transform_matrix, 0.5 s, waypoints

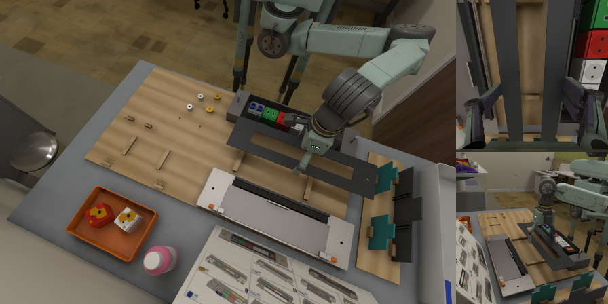R 626 140 91, 1 0 -100, -99 15 -1, 104. Base. Camera 920 -17 624, -42 -7 -90, -24 97 4
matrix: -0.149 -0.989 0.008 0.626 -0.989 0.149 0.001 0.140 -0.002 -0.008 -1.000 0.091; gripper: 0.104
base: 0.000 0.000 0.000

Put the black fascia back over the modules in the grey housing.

matrix: -0.156 -0.988 0.001 0.531 -0.988 0.156 -0.003 0.117 0.003 -0.002 -1.000 0.133; gripper: 0.099
